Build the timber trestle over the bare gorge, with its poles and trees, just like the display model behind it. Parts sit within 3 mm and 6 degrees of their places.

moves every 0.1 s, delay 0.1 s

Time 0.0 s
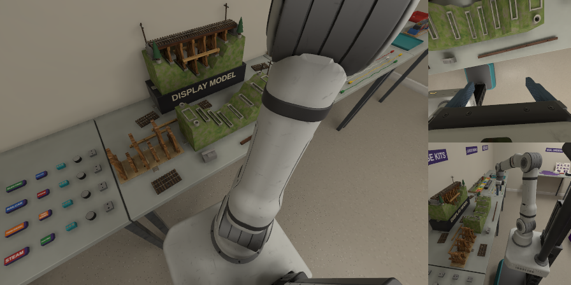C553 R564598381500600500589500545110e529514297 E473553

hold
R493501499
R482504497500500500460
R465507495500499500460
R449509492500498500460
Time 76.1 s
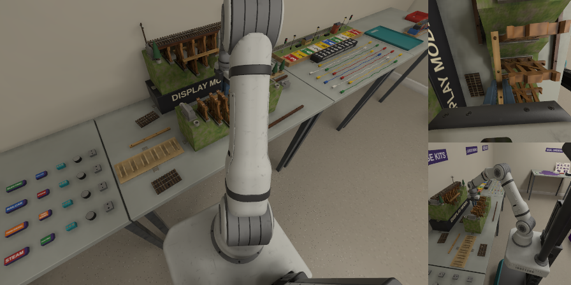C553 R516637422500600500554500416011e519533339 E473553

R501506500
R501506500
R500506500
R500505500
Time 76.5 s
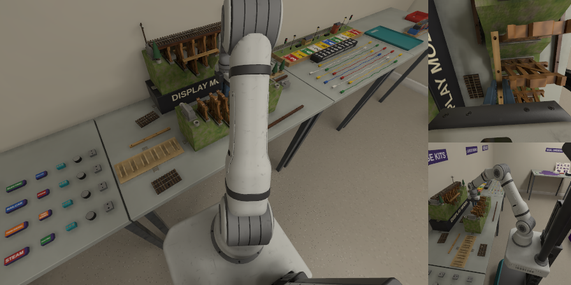C553 R516639422500600500554500416011e519534340 E473553

R500506500
R500507500
R500509500
R500510500
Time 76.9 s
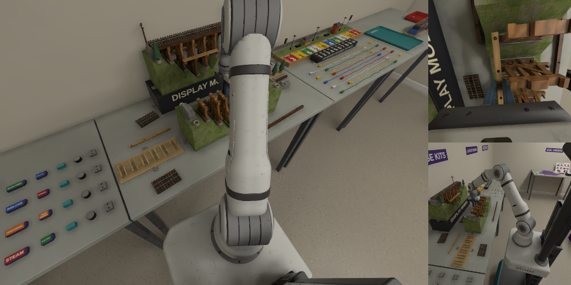C553 R516640422500600500554501416012e519534341 E473553

hold
R500500501500500500500
R500500500
hold
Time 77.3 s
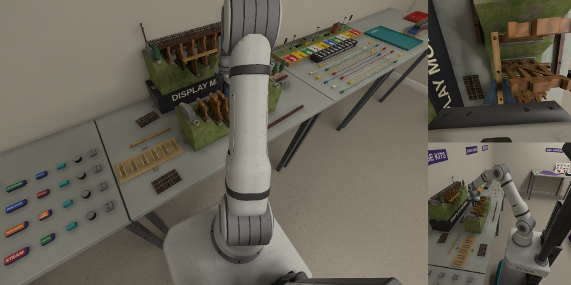C553 R516641422500600500554500416011e519534341 E473553

hold
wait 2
R500500500500500500513
hold
R500500499
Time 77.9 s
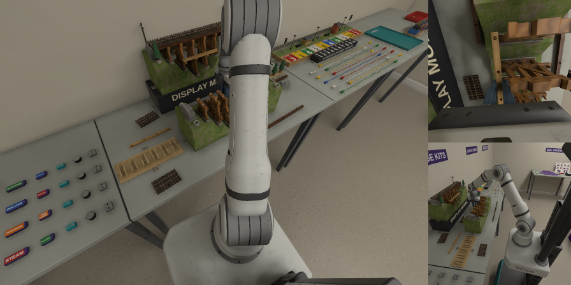C553 R516641422500600500554500416011e519534341 E473553

hold
R500499500
hold
hold
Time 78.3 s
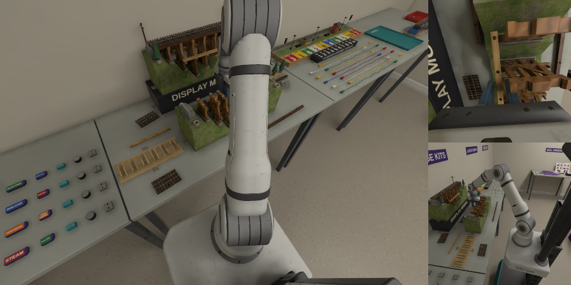C553 R516641422500600500554500416024e519534341 E473553

hold
R500488499
R500474499
R500457500
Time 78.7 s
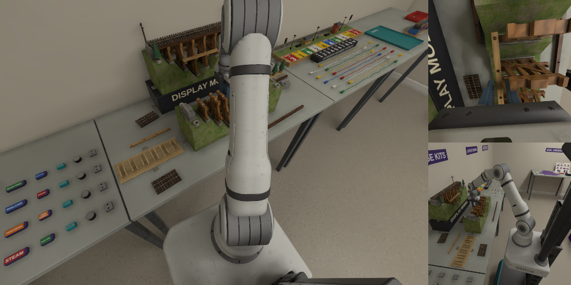C553 R516636421500600500554501416024e519533338 E473553

R500450499500499500500
R499453497500493499500
R498464493500486498500
R496479490500475497500
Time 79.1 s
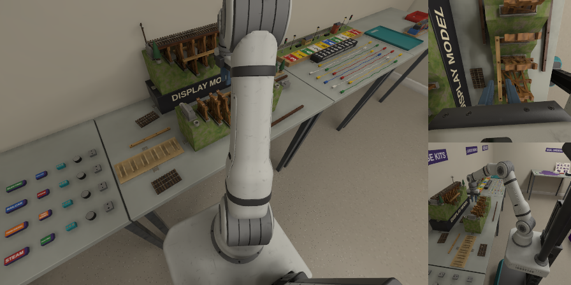C553 R515618420501600501562500422024e519528331 E473553

R496491486501466497500
R495498484501460496500
R495498483500458496500
R495499483499458495500
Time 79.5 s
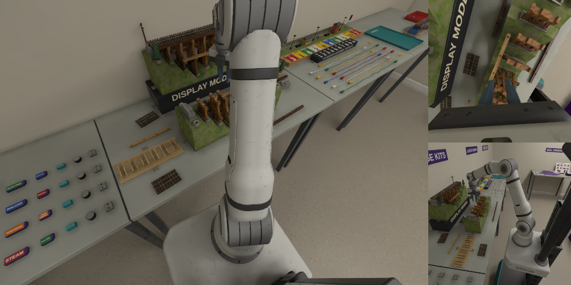C553 R514615415505600503590497457024e518525326 E473553

R496499483499459495500
R495499483499459495500
R495499483498460495500
R496501486498464495500
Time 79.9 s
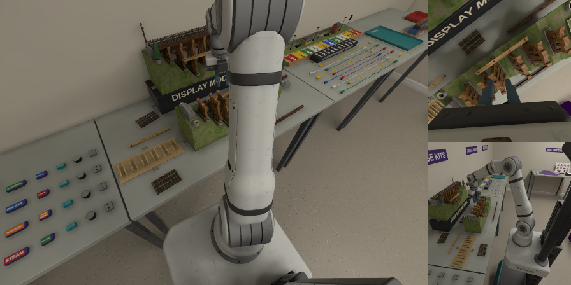C553 R512615408509599506598490514024e517521319 E473553

R497503488498470495500
R498506491498479496500
R499508495499487498500
R499506498499494499500
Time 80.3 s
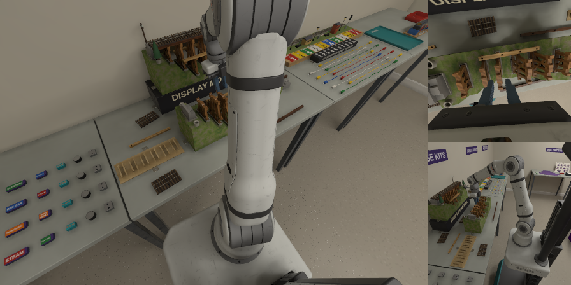C553 R510617404513599508584485552024e516520315 E473553

R500502499500498500500
hold
hold
R501507501500500500497
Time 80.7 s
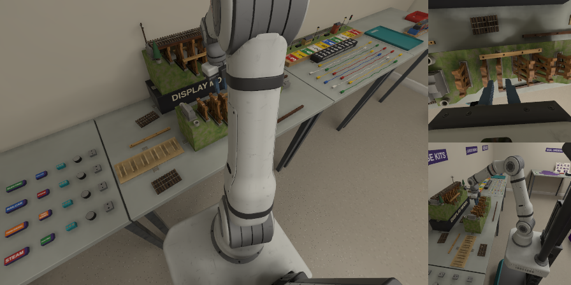C553 R510618403513599508583485553024e516519315 E473553

R501515501
R502520502
R503520502
R503518502
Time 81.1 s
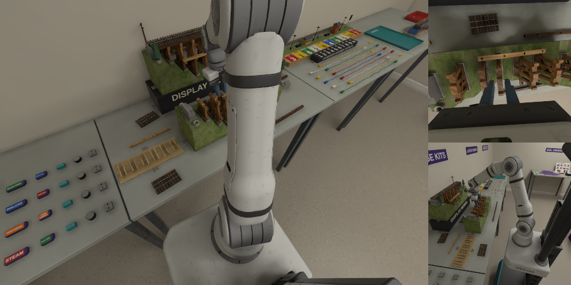C553 R511625404513599508583485553021e515521318 E473553

R502513501
R501507500
hold
hold
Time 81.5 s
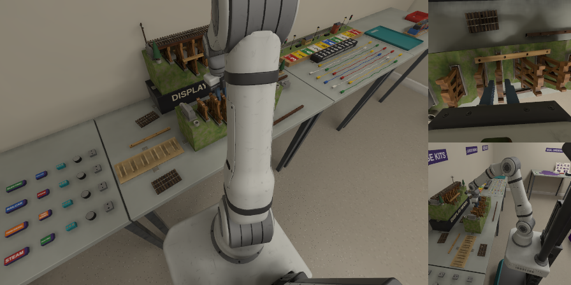C553 R512629404513599508583485553021e515522320 E473553

R500499500500500500486
hold
R500500500
hold
hold
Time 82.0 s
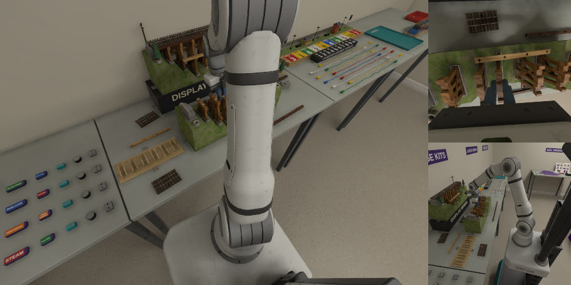C553 R512628404513599508583485553012e515522320 E473553

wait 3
R501500501
R502500501499500502500
R503500502498500503500
R504500502498500503500
R504500503498500503500
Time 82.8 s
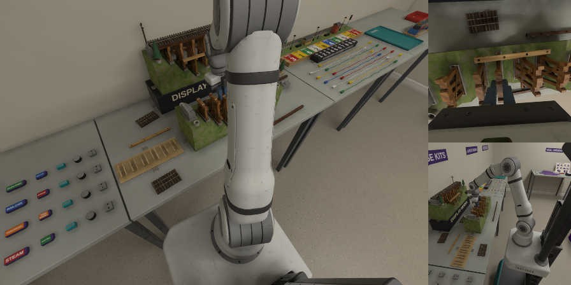C553 R513628405510599506584488554012e516522321 E473553

R504500503498500503500
R504500503498500504500
R504500502498500504500
R504501502498500503500
